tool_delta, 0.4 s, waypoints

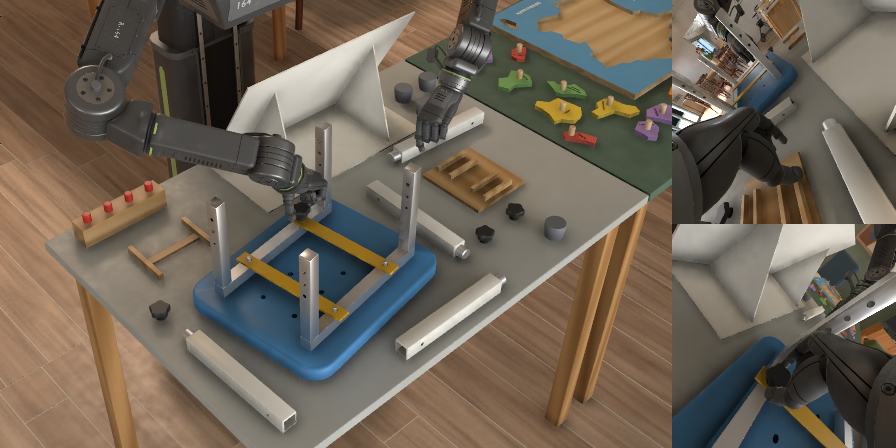R -53 1120 1317, 0 100 0, 53 0 85, 20, tips 15 18 105, 12 63 105, 5 38 59, -9 35 52, -18 34 47. L 196 1133 1544, 0 100 -1, 62 0 79, 23, tips 13 -15 105, 13 -64 105, 5 -36 62, -8 -34 55, -18 -33 50. Base. Camera 1203, 1 66 75, 100 -1 0

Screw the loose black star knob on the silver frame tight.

R500500500500500500497t481502500i518496500m500500500r500500500l500500500 L500500500500500500501t500500500i500500500m500500500r500500500l500500499 B500500500
